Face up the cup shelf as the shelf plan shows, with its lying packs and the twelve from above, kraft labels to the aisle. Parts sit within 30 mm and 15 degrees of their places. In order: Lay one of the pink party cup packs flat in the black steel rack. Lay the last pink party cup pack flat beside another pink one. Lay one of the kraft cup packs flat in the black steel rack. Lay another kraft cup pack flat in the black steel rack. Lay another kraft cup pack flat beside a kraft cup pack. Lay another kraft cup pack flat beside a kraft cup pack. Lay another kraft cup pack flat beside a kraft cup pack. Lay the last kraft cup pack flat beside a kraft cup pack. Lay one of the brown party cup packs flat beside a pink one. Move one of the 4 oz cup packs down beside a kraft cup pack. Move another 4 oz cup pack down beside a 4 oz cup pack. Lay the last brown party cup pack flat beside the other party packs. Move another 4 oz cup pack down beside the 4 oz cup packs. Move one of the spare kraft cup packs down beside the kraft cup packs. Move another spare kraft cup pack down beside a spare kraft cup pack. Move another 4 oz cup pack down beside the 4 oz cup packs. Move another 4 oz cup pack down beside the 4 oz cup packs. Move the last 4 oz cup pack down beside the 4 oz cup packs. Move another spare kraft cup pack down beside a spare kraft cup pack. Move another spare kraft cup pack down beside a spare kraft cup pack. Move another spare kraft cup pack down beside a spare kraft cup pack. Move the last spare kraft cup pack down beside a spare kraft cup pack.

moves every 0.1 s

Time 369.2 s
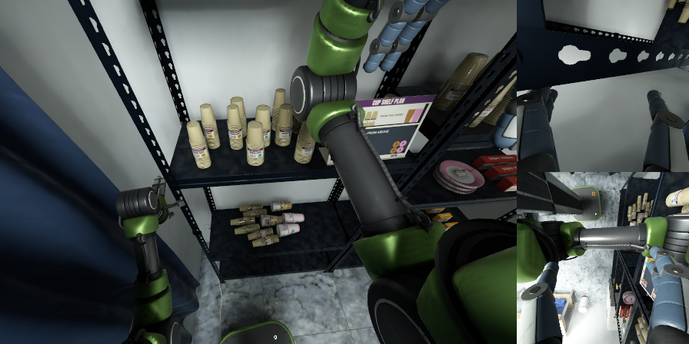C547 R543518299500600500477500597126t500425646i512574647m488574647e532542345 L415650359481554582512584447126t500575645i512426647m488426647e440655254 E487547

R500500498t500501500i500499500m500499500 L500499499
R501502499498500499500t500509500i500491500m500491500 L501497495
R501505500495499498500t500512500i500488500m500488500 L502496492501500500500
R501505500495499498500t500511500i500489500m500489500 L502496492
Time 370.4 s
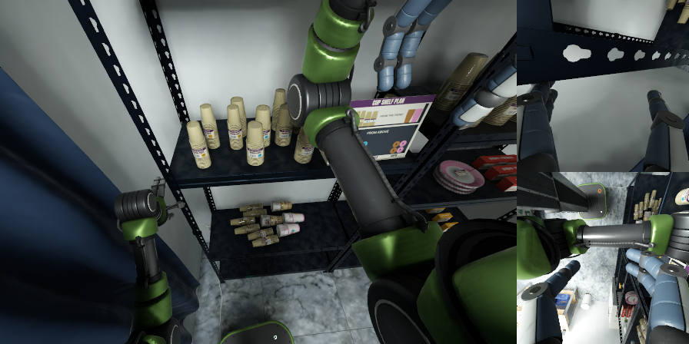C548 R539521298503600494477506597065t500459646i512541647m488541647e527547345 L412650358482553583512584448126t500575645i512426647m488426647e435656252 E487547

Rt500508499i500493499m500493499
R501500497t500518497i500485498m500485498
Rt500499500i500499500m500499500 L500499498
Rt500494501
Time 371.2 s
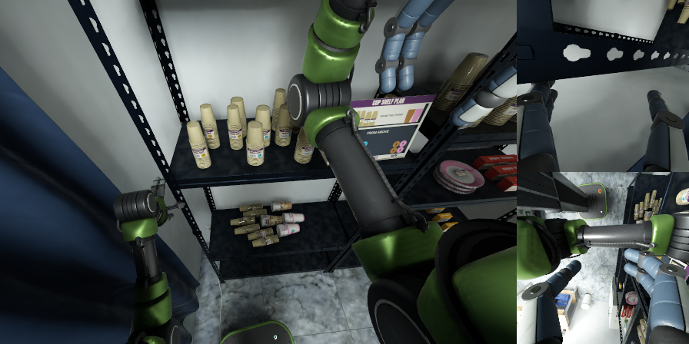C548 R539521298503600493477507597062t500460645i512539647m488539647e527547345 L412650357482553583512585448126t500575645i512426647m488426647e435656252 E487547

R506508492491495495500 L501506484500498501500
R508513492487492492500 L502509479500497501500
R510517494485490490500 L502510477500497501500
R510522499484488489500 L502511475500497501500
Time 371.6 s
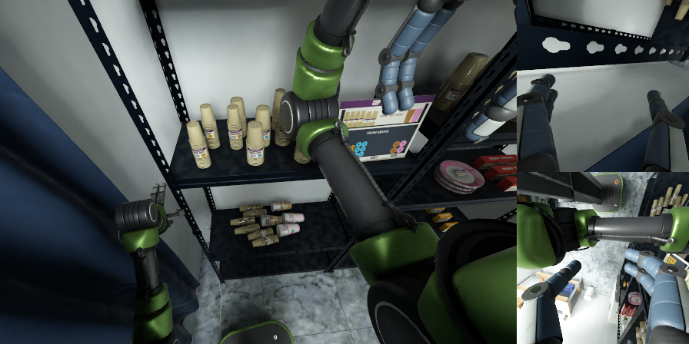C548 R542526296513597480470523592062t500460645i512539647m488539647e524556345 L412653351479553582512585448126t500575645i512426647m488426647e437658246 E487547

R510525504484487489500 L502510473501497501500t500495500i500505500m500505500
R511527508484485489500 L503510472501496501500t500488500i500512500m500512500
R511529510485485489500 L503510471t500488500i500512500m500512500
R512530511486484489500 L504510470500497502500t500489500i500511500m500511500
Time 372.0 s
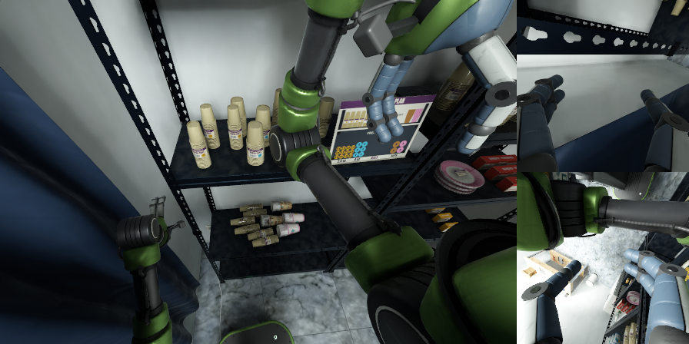C547 R550534299529589466459544580062t500460645i512539647m488539647e523574344 L417655341474552581514585449109t500564646i512438647m488438647e444658235 E487547

R511531512486484489500 L505511469500497502500t500489500i500511500m500511500
R511532514486483489500 L508513465500497502500t500489500i500511500m500511500
R511532515486483489500 L511517462500498502500t500489500i500511500m500511500
R511532518486483489500 L515522456500499503500t500489500i500511500m500511500
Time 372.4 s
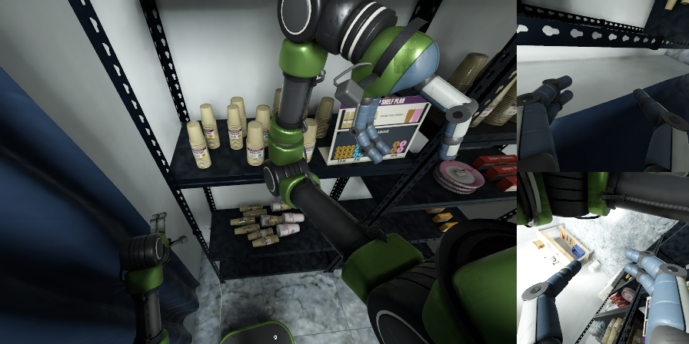C548 R550545304547578459452562563062t500460645i512539647m488539647e516596337 L416662330471552580513585450084t500551646i512450647m488450647e442658221 E487547

R511532520486483490500 L517527452499501504500t500489500i500511500m500511500
R511532522486484490500 L518533449498504504500t500497500i500502500m500502500
R510532524486484490500 L517538448497507505500t500486498i500511499m500511499
R510532525486484490500 L517544449496512505500t500499500i500501500m500501500
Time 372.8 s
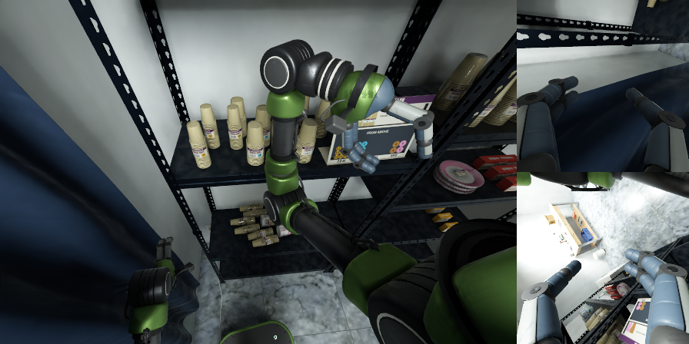C548 R554556312564564457451577541062t500460645i512539647m488539647e517615328 L421673314472552581506585447063t500540645i512460647m488460647e444653198 E487547

R510531526485484490500 L516549452496515506500t500487498i500511499m500511499
R510531526485484490500 L517552456495519506500t500502500i500500501m500500501
R510532527485484490500 L518553460495520506500i500499500m500499500
R510532527485483491500 L518552463495521506500i500497500m500497500
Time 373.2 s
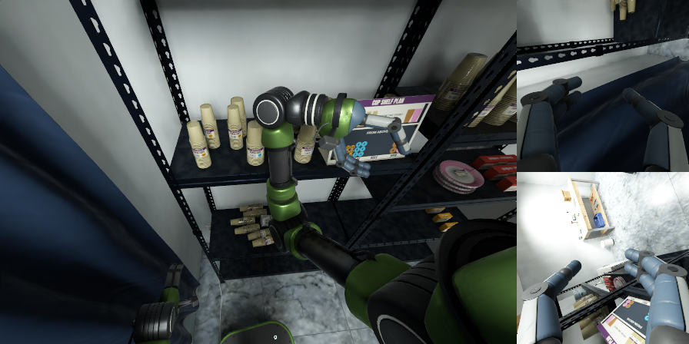C548 R557565320576550459454586520062t500460645i512539647m488539647e521631316 L426688301484555582490582444059t500538645i512462647m488462647e445643179 E487547

R510533526485483491500 L517549466496520506500
R510532526485484491500 L514542471496518506500
R510533525485484491500 L511533477497514505500
R511533525485484491500 L507519486498509503500
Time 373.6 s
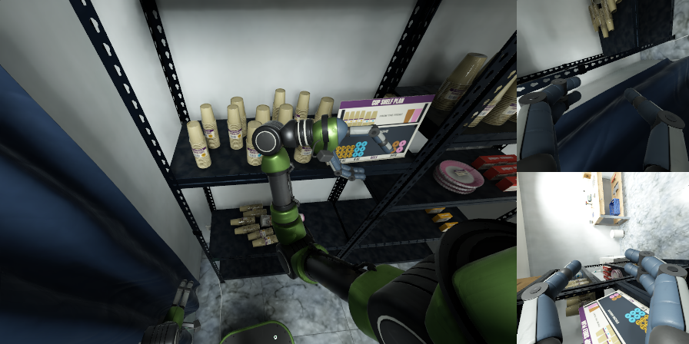C548 R561577331589533468463593493062t500460645i512539647m488539647e526643302 L432705290499558581471578444062t500540645i512461647m488461647e447638172 E487547

R511534525485483491500 L504509493
R511534524485483491500
R510534523486483491500
R510534521486484491500
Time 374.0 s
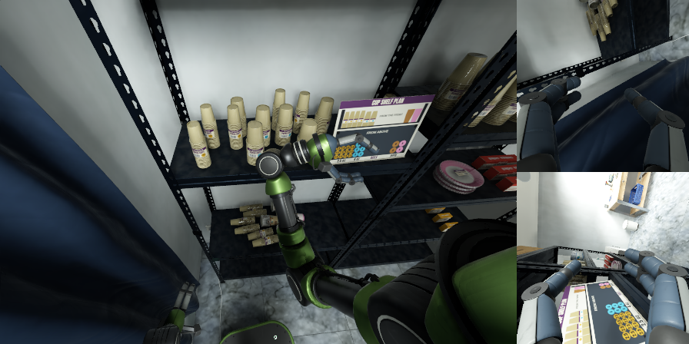C548 R565588340597518482477593471062t500460645i512539647m488539647e533651288 L432706289500559581470577444062t500540645i512461647m488461647e447637171 E487547

R509535519486484491500
R509536516486484491500
R508536512486484491500
R507534506487484492500
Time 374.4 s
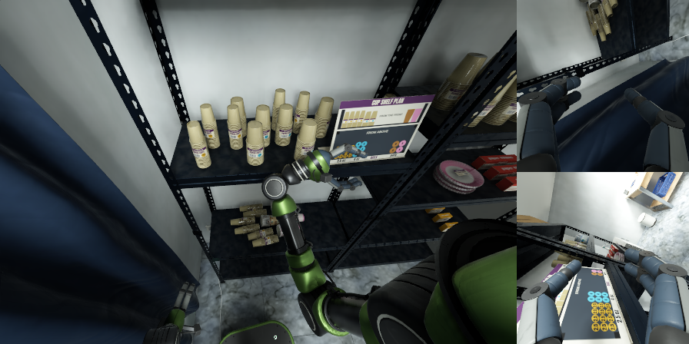C548 R567600346600506498494588453062t500460645i512539647m488539647e540657273 L432706290500559581470577444062t500540645i512461647m488461647e447637171 E487547

R505532501489485492500
R503530496490486493500
R502530493490487493500
R501531491490486493500
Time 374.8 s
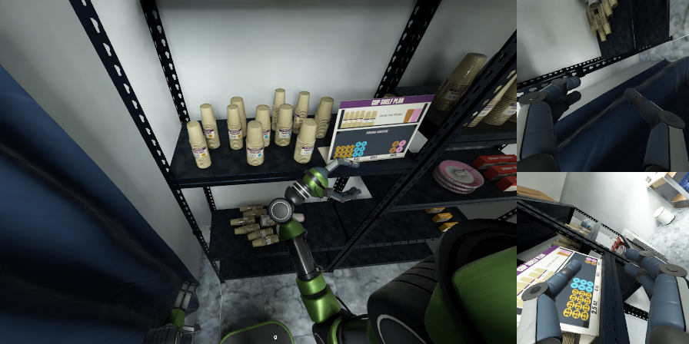C548 R568611345599498514510581442062t500460645i512539647m488539647e547659257 L432706290500559581470577444062t500540645i512461647m488461647e447637172 E487547

R501533490489485493500
R500536490488484493500
R499538490487483493500
R497539490486483492500
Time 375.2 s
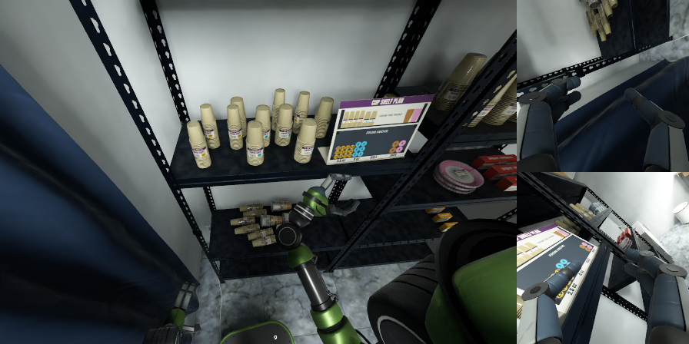C548 R568621343595494531526572436062t500460645i512539647m488539647e556657239 L432706290500559581470577444062t500540645i512461647m488461647e447637172 E487547

R496539489486482492500
R495539489485482493500
R495539489485483493500
R494538489485483493500
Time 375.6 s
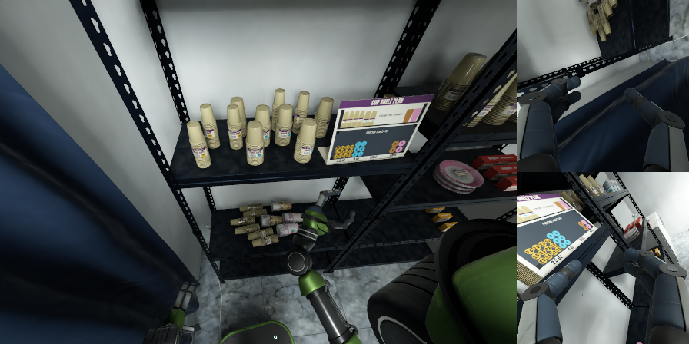C548 R566636340584493553548556432062t500460645i512539647m488539647e564651222 L432706290500558581470577444062t500540645i512461647m488461647e447637172 E487547

R493538489485483493500
R492538489484483493500
R490537488484483493500
R489537488483483494500
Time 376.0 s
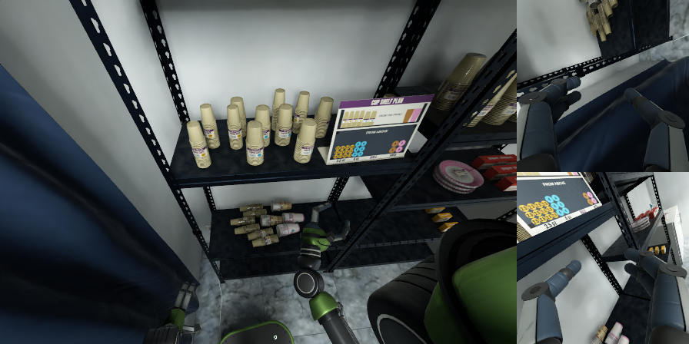C548 R563649336572497570565539435062t500460645i512539647m488539647e568644210 L432706290500558581470577444062t500540645i512461647m488461647e447637172 E487547

R488537487483484494500
R487536487482484494500
R485536487482484494500
R484535486482485494500
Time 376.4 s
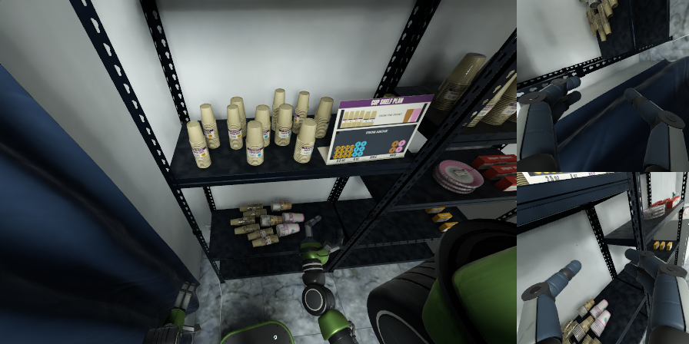C548 R559660333560507580577523441062t500460645i512539647m488539647e569638200 L432706290500558581470577444062t500540645i512461647m488461647e447637172 E487547

R483535486482485494500
R482535486481485494500
R482535486481485494500
R483531487483486495500
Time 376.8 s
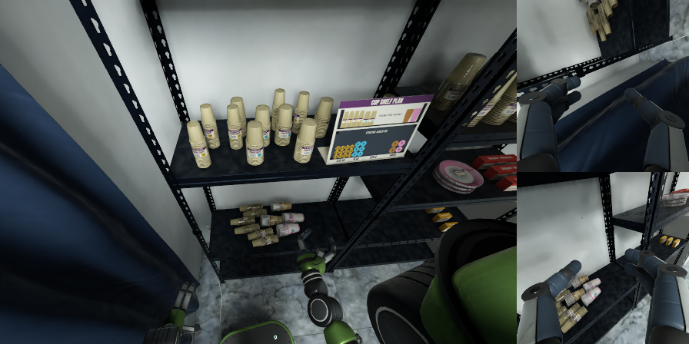C548 R552673328544523587588504454062t500460645i512539647m488539647e568633195 L432706290500558581470577444062t500540645i512461647m488461647e447637172 E487547

R488522490488490496500
R493511495
hold
hold
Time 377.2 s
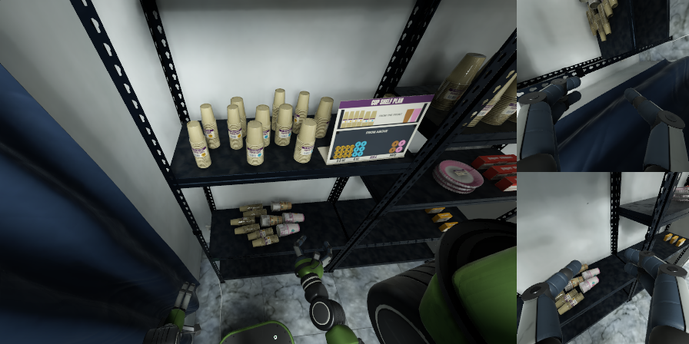C548 R549678326539529587591498459062t500460645i512539647m488539647e567632193 L432706290500558581470577444062t500540645i512461647m488461647e447637172 E487547

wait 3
R500500502 L499501501
R500501503 L499501502
hold
hold
